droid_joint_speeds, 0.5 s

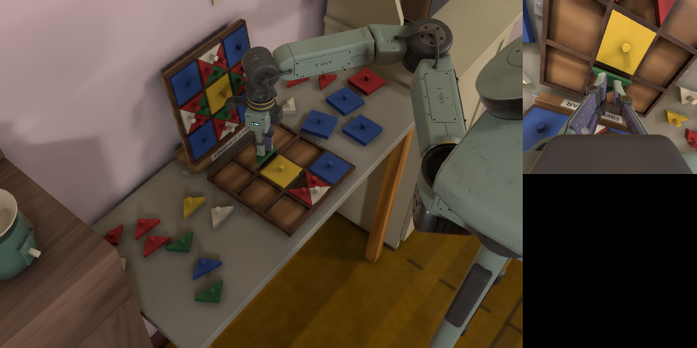R joints 56 107 -86 111 -73 88 32, 681 8 65, -1 0 -100, -38 92 0, 10. Torso joints 592. Base. Camera 56 736 1133, 41 -48 -77, -77 -64 -1

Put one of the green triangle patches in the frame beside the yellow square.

[-0.01, -0.01, -0.02, 0.00, -0.02, -0.02, 0.00, 1.00, 0.000, 0.000, 0.000, 0.000]
